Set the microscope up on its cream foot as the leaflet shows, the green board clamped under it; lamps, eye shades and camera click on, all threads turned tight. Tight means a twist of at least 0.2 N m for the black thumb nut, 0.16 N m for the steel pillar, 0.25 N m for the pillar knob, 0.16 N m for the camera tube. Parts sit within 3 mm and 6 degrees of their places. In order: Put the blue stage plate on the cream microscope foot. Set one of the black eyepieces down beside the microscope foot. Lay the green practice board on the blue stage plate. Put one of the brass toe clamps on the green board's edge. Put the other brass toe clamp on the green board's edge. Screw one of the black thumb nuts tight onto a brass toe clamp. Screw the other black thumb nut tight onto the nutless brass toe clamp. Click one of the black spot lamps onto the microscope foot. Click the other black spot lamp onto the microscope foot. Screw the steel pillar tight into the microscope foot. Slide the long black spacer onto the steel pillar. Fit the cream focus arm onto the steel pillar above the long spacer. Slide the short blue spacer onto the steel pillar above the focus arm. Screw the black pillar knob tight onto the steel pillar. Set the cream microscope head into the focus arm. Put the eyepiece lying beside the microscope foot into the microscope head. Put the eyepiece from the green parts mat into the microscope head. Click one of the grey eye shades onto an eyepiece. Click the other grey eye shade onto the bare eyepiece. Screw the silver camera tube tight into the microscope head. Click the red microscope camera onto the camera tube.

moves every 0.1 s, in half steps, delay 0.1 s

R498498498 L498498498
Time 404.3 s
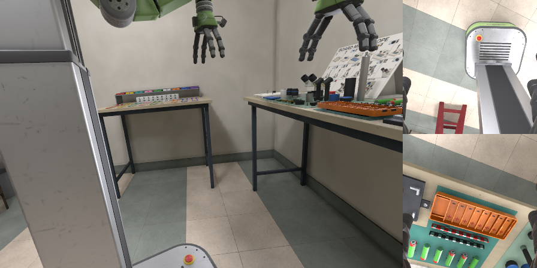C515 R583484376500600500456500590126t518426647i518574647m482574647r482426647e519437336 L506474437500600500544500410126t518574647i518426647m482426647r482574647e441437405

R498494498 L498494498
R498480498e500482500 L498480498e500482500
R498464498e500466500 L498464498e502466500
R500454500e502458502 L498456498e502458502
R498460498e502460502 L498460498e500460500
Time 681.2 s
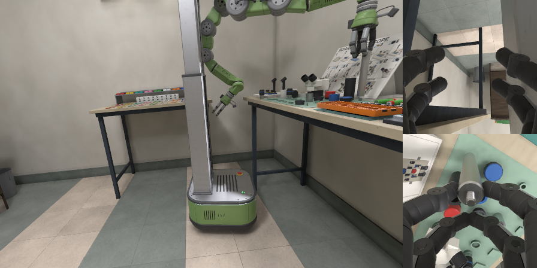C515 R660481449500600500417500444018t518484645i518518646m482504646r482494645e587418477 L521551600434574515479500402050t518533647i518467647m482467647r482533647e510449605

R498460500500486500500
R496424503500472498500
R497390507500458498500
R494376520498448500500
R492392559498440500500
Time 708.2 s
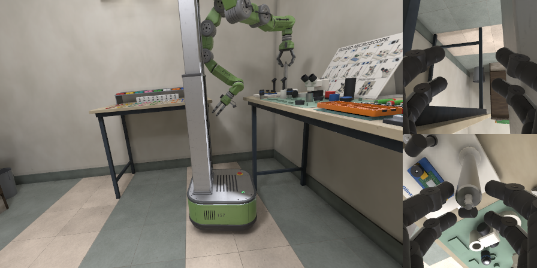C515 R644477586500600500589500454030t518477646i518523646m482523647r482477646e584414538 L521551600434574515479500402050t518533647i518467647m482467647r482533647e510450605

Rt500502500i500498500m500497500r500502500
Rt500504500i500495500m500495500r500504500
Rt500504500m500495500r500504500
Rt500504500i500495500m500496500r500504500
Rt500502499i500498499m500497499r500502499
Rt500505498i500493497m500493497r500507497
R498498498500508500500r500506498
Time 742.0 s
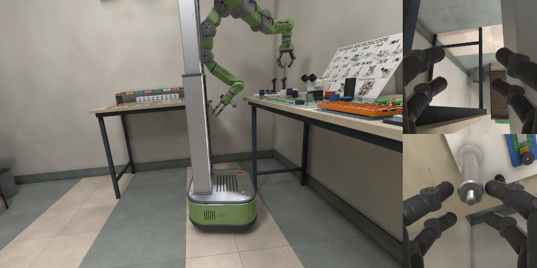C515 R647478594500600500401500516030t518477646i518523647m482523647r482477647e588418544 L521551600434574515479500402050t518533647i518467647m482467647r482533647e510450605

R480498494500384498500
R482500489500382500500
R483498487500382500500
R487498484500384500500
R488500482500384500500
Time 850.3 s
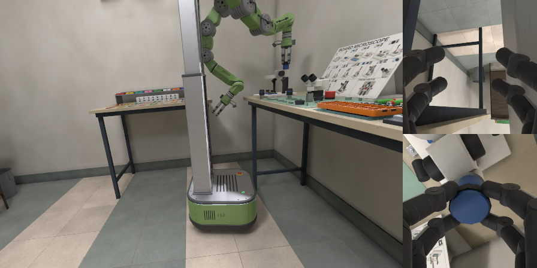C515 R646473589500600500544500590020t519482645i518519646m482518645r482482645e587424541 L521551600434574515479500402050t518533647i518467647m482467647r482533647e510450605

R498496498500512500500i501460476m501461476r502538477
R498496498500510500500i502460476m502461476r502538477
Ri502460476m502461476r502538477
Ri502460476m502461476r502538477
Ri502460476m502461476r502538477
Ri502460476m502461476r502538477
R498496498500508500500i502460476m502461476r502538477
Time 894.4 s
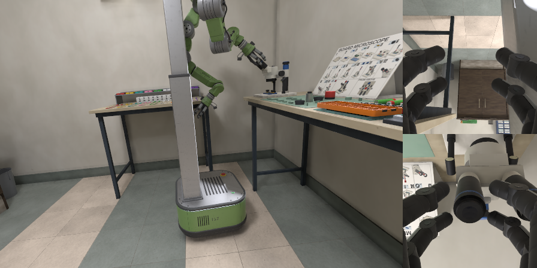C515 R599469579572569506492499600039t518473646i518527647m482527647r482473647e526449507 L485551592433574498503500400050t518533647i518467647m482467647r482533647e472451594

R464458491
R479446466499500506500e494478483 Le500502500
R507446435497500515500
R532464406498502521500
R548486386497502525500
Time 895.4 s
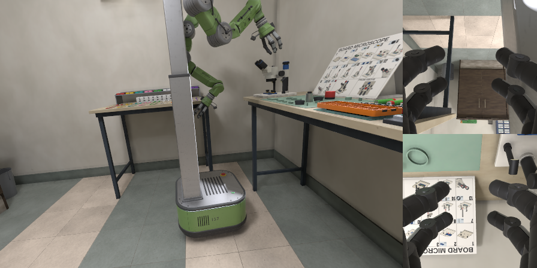C515 R609457537546588505492499600039t518473646i518527647m482527647r482473647e525442497 L485551592433574498503500400050t518533647i518467647m482467647r482533647e472451594

R555500379497502525500e544462503 Le500504500
R553512379495502526500
R552530383495500526500
R545558399496500521500
R536586415497502517500
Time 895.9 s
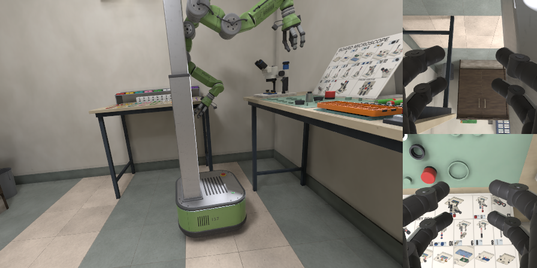C515 R624464504522597503492499600039t518473646i518527647m482527647r482473647e539434497 L485551592433574498503500400050t518533647i518467647m482467647r482533647e471451594

R530604427497502515500
R528612435496500513500
R526614438496500511500
R528614437496502511500
R527612440498502511500
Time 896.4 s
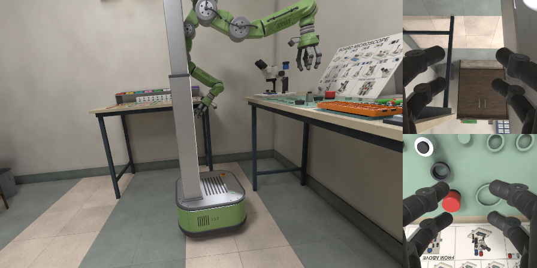C515 R631491487510600501493499600039t518473646i518527647m482527647r482473647e547439493 L485551592433574498503500400050t518533647i518467647m482467647r482533647e471451594

R525608442498500511500
R521590451498500509500
R517566464497500507500
R508536480
R501512494
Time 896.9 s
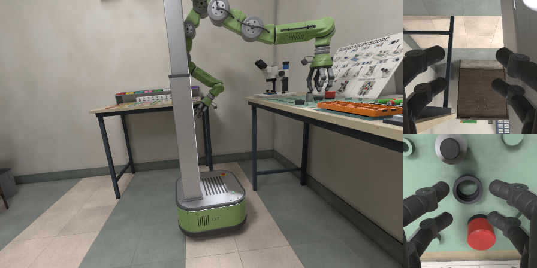C515 R636514474499600500493499600039t518473646i518527647m482527647r482473647e561441488 L485550592433574498503500400050t518533647i518467647m482467647r482533647e471451594

hold
hold
hold
R498518502
R499536504
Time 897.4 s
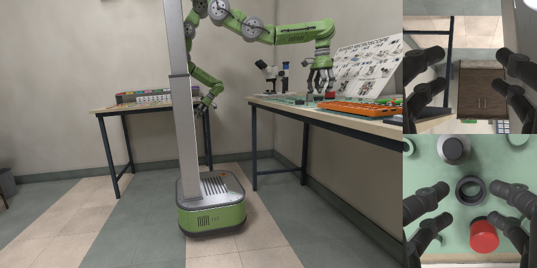C515 R636515474500600500493500600039t518473646i518527647m482527647r482473647e561441488 L485551592433574498503500400050t518533647i518467647m482467647r482533647e471451594

R498538502
R500530500
R498516500
R498504500
hold
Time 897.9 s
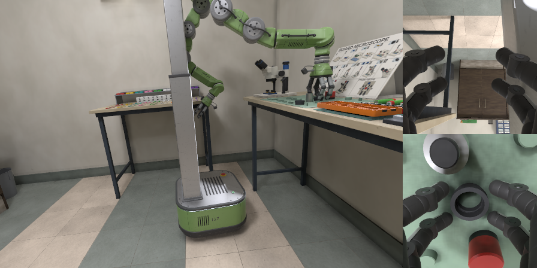C515 R636523474500600500493500600039t518473646i518527647m482527647r482473647e563443488 L485551592433574498503500400050t518533647i518467647m482467647r482533647e471451594

hold
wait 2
Rt500505500i500494499m500494500r500506500
Rt500511500m500489500r500511500
Ri500494500m500495500
Rt500505500i500495500m500495500r500505500
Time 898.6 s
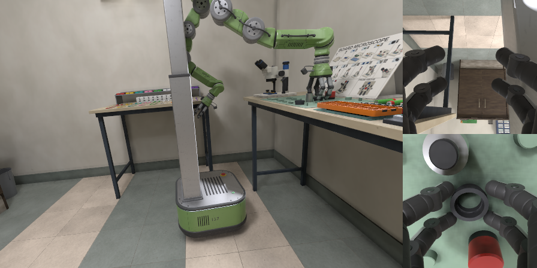C515 R636523474500600500493500600027t518480647i518523646m482520647r482479647e562443488 L485551592433574498503500400050t518533647i518467647m482467647r482533647e471451594

Rt500499500i500495500m500499500r500503500
Rt500501499i500498499m500498499
Rt500512496i500487495m500485494r500515494
Rt500521492i500474488m500472488r500528487
Rt500524489i500467483m500467483r500533482
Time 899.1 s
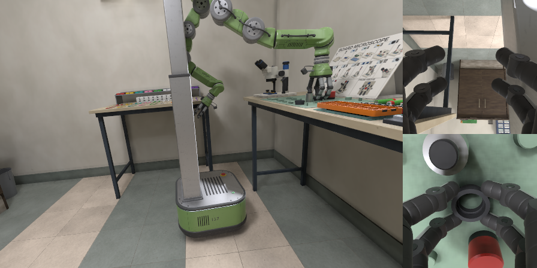C515 R636523474500600500493500600017t519485646i518518646m482516646r482485646e562443488 L485551592433574498503500400050t518533647i518467647m482467647r482533647e471451594

Rt499515493i500475489m500476489r500523489
R498488500t499510496i500484494m500483494r500517493
R498472500t498508497i500487496m500486495r500514495
R498470500t498507497i500488496m500488496r500513495
R498482500i500489496m500489495r500512495
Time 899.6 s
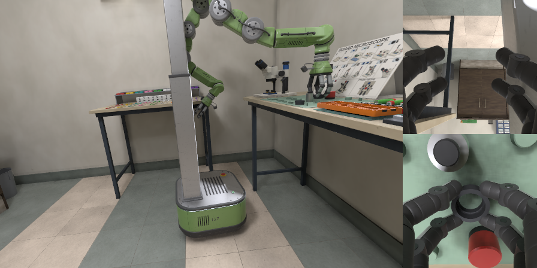C515 R636519474501600500493500600017t519485646i518517646m482517646r482485646e561442488 L485551592433574498503500400050t518533647i518467647m482467647r482533647e471451594

Rt499506498i500491497m500490496r500510496
Rt499506498m500491496
Rm500490497
R493488514502500498500
R480468541500500492500
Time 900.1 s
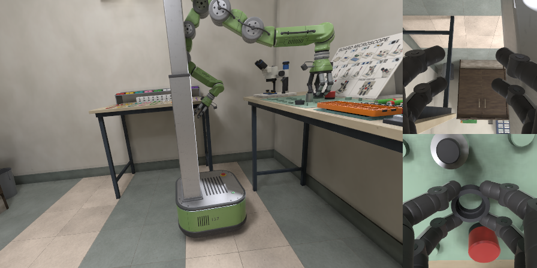C515 R636518474500600500493500600017t519484646i518518646m482517646r482484646e561442488 L485551592433574498503500400050t518533647i518467647m482467647r482533647e471451594

R467448568499500486500
R456430586501500484500t499507497i501489496m501488496r501512495
R451420600502500481500t499508496i501488495m501487495r501513494
R450418604502500481500t499509496i501486495m501485494r501515494
R450420604502500481500t499510496i501485494r501515494
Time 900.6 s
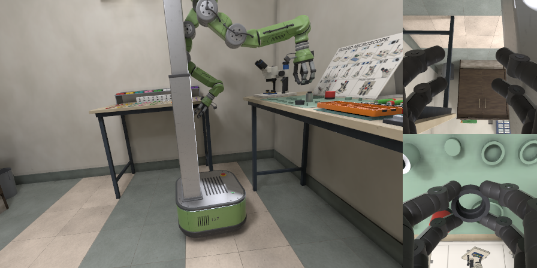C515 R626500498517599500493501600017t519485646i518517646m482517646r482485646e539446496 L485551592433574498503500400050t518533647i518467647m482467647r482533647e471451594

R452420604502500481500t499513495i501481492m501480492r501519492
R451422602502500481500t499514494i501480491m501479491r501521491
R451420602502500481500i501480491m501479491r501521491
R452420604502500481500i501481492m501480491r501520491
R452420606502500481500
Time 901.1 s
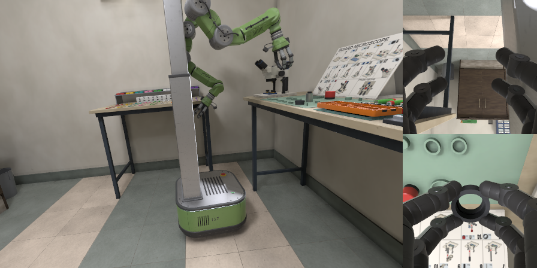C515 R614480523533594500494502600016t519485646i518517645m482516646r482485646e526445497 L485551592433574498503500400050t518533647i518467647m482467647r482533647e471451594

R452420606502500481500t499513495i501482493m501481492r501519492e492484502
R452422606504500481500e502480508 Le504498499
R449432610502500481500
R446450615502500479500
R445466621502500479500t499512495i501483494m501482493r501518493
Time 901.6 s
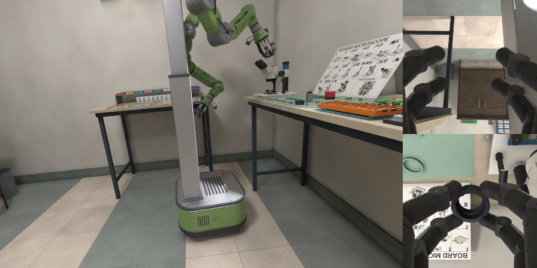C515 R602460552550586501495502600016t519485646i518517645m482516646r482485646e525441498 L485551592433574498503500400050t518533647i518467647m482467647r482533647e472451594

R442482626502498481500t499511495i501484494m501483493r501517493
R442492628502498481500i501484494m501484493r501517493
R444498626502498479500i501485494m501484494r501516494
R459504608504498481500t498510496i501485494m501484494r501516494
R483516579503498485500i501485494m501484494r501516493
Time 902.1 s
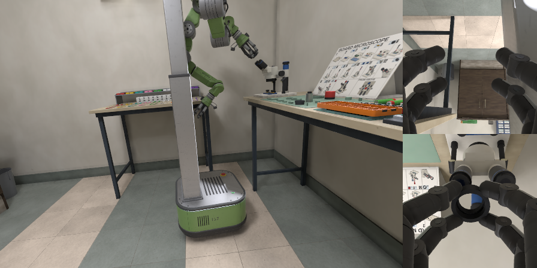C515 R587456585566575502495502600016t519485646i518517646m482516646r482485646e527440514 L485551592433574498503500400050t518533647i518467647m482467647r482533647e472451594

R499520545502498489500i501485494m501484493r501516493
Ri501485494m501484493r501516493
Ri501485495m501484494r501516494
R503500495t499507498i501491497m501490497r501510497
Rt499507497i501491496m501490496r501510496
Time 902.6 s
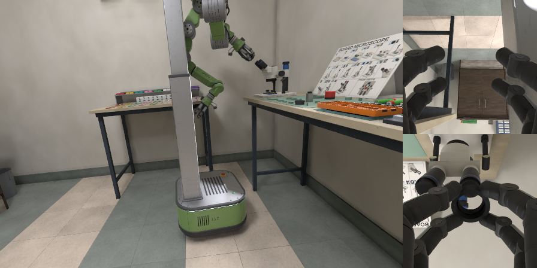C515 R587459594571571503495502600016t519485646i518517646m482517646r482485646e527441521 L485551592433574498503500400050t518533647i518467647m482467647r482533647e472451594

R506504499i501490496m501489496r501510496
R514512497t499507497i502490496m502490496r502510496
R520518498502500502500i502490497m502489496r502511496
R522518498t499508497i502488496m502487495r502513495
R522518498502498502500i502487496m502487495r502513495
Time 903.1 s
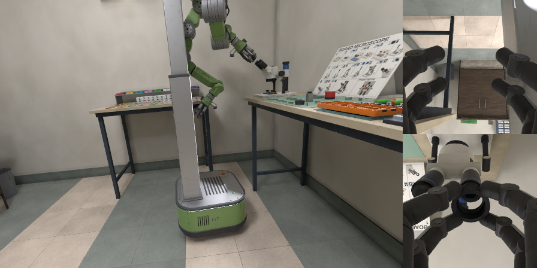C515 R590462594570571503494501600017t519485646i518518646m482517646r482485646e528442521 L485551592433574498503500400050t518533647i518467647m482467647r482533647e472451594

R520518498i502487496m502487495r502513495
R514512497i502488496m502487496r502513495
R505506497i502488496m502487496r502513495
Ri502488496m502487496r502513496
Rt499510496i502486495m502486495r502514495
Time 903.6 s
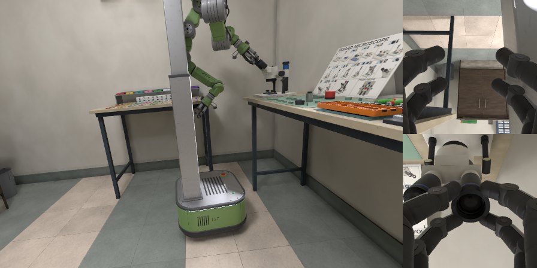C515 R593465594570571504494500600017t519485646i518518646m482517646r482485646e529443520 L485551592433574498503500400050t518533647i518467647m482467647r482533647e472451594

Rt499508497i502489496m502488496r502512496
R504502497i502489496m502488496r502511496
R508506498i502489496m502488496r502512496
R512510500t499509496i502487495m502486494r502513494
R514514499t499510496i502485495m502485494r502515494
R518518498t499511496i502484494m502484494r502516494
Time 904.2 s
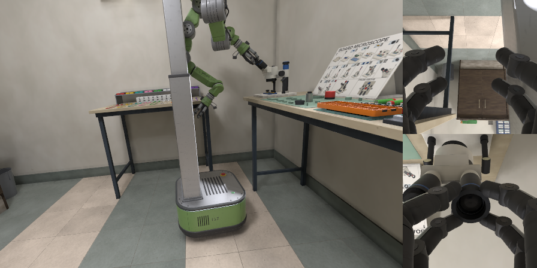C515 R594466594570571505494500600016t519485646i518518646m482517645r482485645e529443521 L484551592433574498503500400050t518533647i518467647m482467647r482533647e472451594

R522520498t499513494i502480492m502480492r502520492
R522522498t499514494i500478491m500478491r500522491
hold
R513514493t499515494i500477490m500476490r500523490
R503502493t499515493i500476489m500475489r500523489
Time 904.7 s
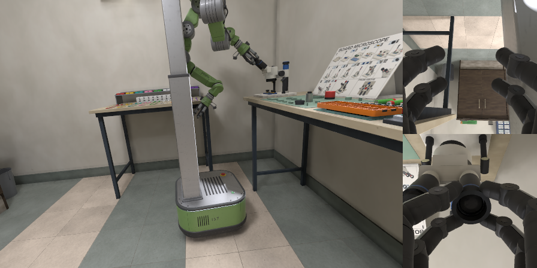C515 R594466595570571505493499600015t519486645i518518645m482517645r482486645e530444521 L484551592433574498503500400050t518533647i518467647m482467647r482533647e472451594

R499498494
Rm500476489
R499500494
Rt499515494i500477490m500477490r500522490
hold
